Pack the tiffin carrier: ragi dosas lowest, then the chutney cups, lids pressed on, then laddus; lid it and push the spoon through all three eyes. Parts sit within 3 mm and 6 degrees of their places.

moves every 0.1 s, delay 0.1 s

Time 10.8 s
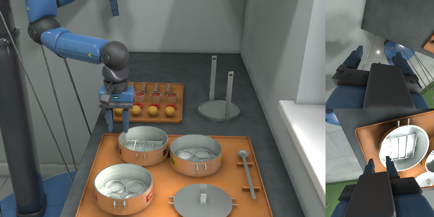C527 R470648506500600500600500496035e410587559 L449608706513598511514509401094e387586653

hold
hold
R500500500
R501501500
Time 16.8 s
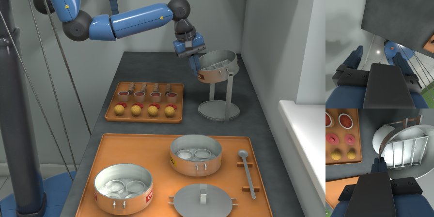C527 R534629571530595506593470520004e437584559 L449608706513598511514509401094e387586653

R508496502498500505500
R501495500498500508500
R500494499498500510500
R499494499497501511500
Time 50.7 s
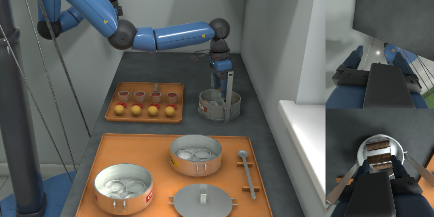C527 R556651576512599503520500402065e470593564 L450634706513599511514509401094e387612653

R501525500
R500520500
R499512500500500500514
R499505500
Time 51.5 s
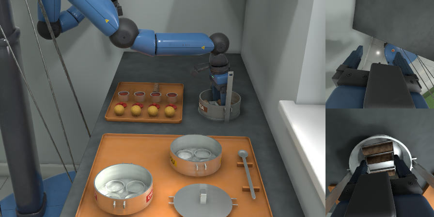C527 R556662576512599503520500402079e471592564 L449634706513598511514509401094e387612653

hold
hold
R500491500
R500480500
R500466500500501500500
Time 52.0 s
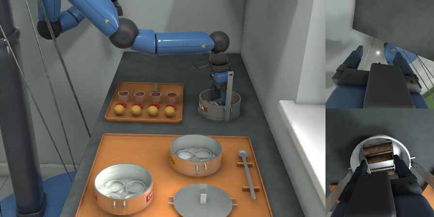C527 R556659576512599503520500402079e471592564 L450635706513599511514509401094e387612653

R496458499500502501506
R482464496499503502500
R465477493499504503500
R454491497500505503500
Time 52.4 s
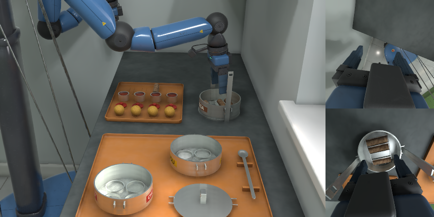C527 R551644575511599501517500401079e468594564 L450635706513599511514509401094e387612653

R451500504500505503500
R454506518500505503500
R459508531499505503500
R462509537499504503500
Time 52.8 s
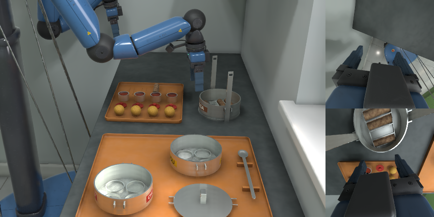C527 R531644580507600501509500400085e452604564 L449634705513598511514509401094e387612653

R463509538500504502500
R463509537500505502500
R463508536500505503500
R464508536501504503500
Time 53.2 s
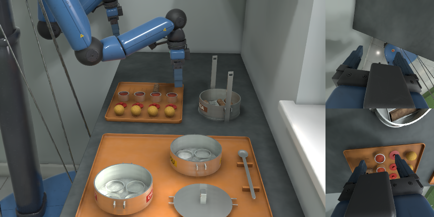C527 R515648597504600499502499400085e442608568 L450635706513599511514509401094e387612653

R465508537501504502500
R466508535500504502500
R470508531500504502500
R481510519
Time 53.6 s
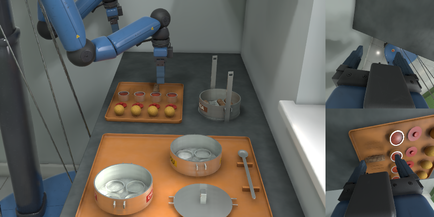C527 R500651613501600499496499400085e434610570 L450634706513599511514509401094e387612653

R491511508501501501500
R497507503
R500502501
hold
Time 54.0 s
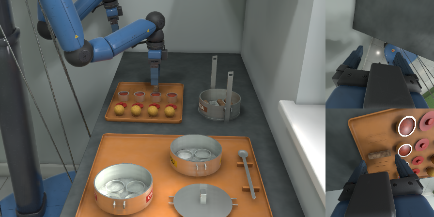C527 R496655617500600500494500400085e432610571 L450634706513599511514509401094e387612653

hold
R500500500
hold
hold
R500505500500501500500
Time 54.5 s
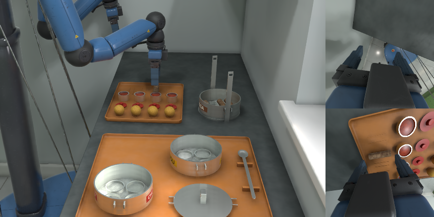C527 R496655617500600500494500400085e432610571 L449635706513599511514509401094e387612653

R500512500
R500517500500501500500
R500519500
R500517500
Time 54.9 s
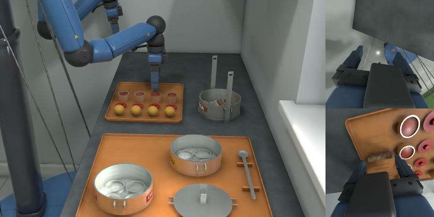C527 R496660617500600500492500400085e432610570 L450634706513599511514509401094e387612653

R500511500
R500505500
hold
hold
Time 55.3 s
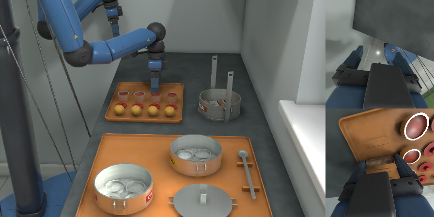C527 R496665617500600500492500400085e431610570 L450634706513599511514509401094e387612653

R500499500500500500497
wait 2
R500500500500500500496
hold
R500500500500500500497
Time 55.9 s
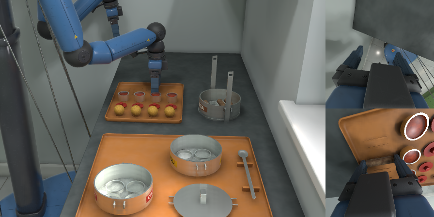C527 R496665617500600500492500400081e431610570 L450634706513599511514509401094e387612653

hold
R500499500500500500497
hold
R500500500500500500497
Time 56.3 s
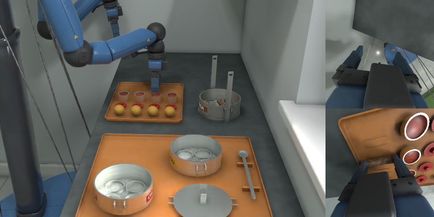C527 R496665617500600500492500400076e431610570 L450634706513599511514509401094e387612653

hold
hold
R500500500500500500497
hold
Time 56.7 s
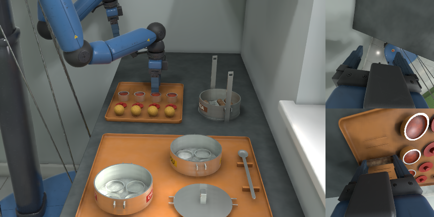C527 R496665617500600500492500400072e432610570 L449634706513599511514509401094e387612653

hold
R500500500500500500497
hold
hold
R500500500500500500497
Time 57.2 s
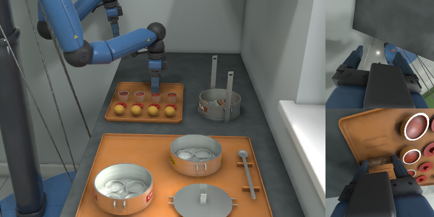C527 R496665617500600500492500400068e432610570 L449634706513599511514509401094e387612653

hold
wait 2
R500491500500500500497
R501482498500499500496
R507472492500498500508
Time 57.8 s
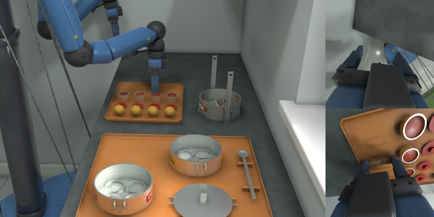C527 R496662617500600500492500400065e432610570 L450635706513599511514509401094e387612653

R514468485500497500508
R524476475500496500500
R532489466500495500500
R536495463499495500500
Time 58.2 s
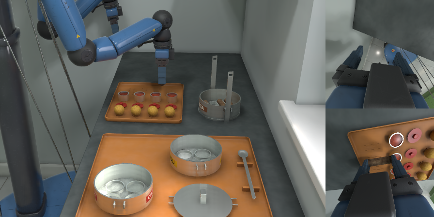C527 R504651608500600500498500400065e435609570 L449634706513598511514509401094e387612653

R536496463499495500500
R535496463500495500500
R535496463500494500500
R535495463499494499500
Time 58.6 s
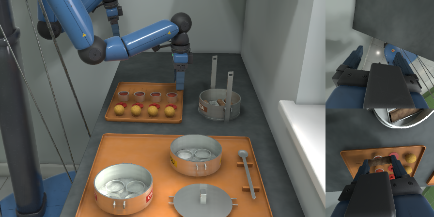C527 R520650591499600501506501400064e444607567 L450635706513599511514509401094e387612653

R535495464499495499500
R538496467500495500500
R541496474500495500500
R542497487500495499500
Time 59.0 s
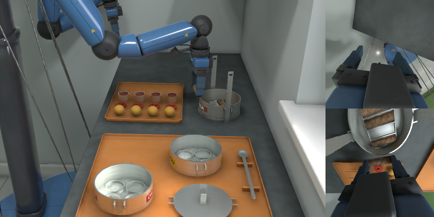C527 R536648576499600500514500401064e457602564 L449634706513598511514509401094e387612653

R540499500500495499500
R527503505
R514505504499499499500
R504504503
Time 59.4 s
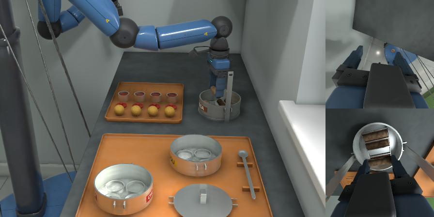C527 R551649575499600500520500402064e471591564 L450635706513599511514509401094e387612653

hold
R499500500
hold
hold
hold
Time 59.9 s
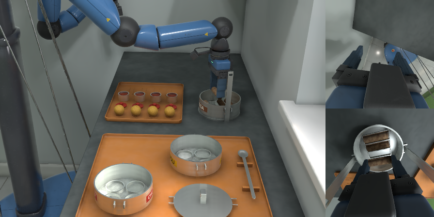C527 R551649575500600500520500402064e472591564 L449634706513598511514509401094e387612653

R499508500
R498516499501499500500
R498522499
R499524500500500500500
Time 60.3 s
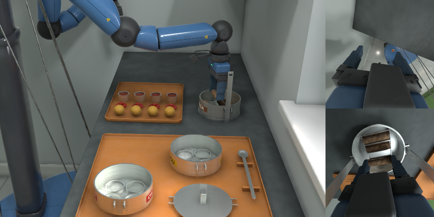C527 R551653575500600500521500402064e472591564 L450635706513599511514509401094e387612653

R500519500
R500512500500500500515
hold
hold
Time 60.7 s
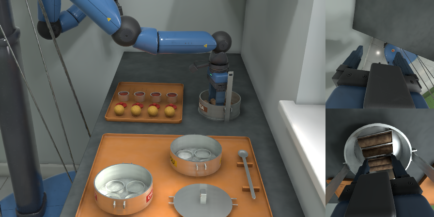C527 R551662575499600500521500402064e473590564 L450635706513599511514509401094e387612653

hold
R500500500
hold
hold
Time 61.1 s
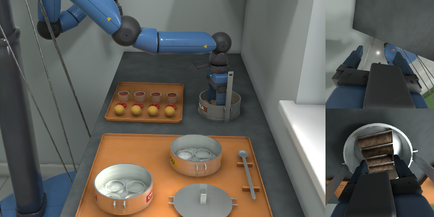C527 R551662575500600500521500402079e473590564 L450634706513599511514509401094e387612653

hold
R499497500 L500497500
R499491500e499492500 L500491500e500492500
R500484500e500483500 L500483500e500483500
R500480500e500479500 L499480500e499479499
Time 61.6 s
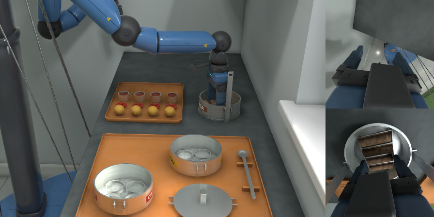C527 R551660575499600500521500402079e473589564 L450633706513599511514509401094e387611654

R499483500e500482500 L499484500e499482499
R499490500e500489500 L500491500e500489500
L500497500
hold
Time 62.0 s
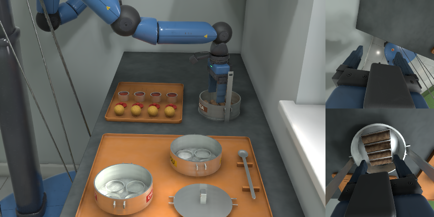C527 R551653575500600500521500402079e473581564 L449626706513598511514509401094e387604653

R501500500
hold
hold
R498494499
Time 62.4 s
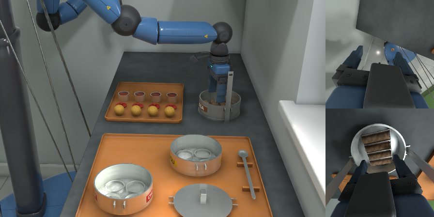C527 R551653575499600500521500402079e473581564 L450626706513599511514509401094e387604653

R496487496500499499460
R487487486500495499460
R475491474500491500460
R466496466500488500500
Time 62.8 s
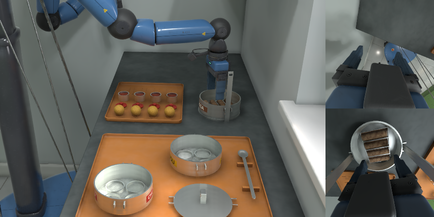C527 R548649572501600500524500403079e468585563 L450626706513599511514509401094e387604653

R463499462500487500500
R463500461499487501500
R465500461499487501500
R467500460500487500461
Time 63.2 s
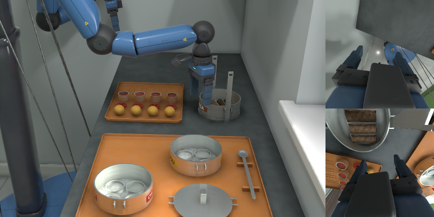C527 R533648556501600500542500409074e453596556 L449626705513598511514509401094e387604653

R469500459500487500500
R470500458499487501500
R470499457499487501500
R470499457500487500500
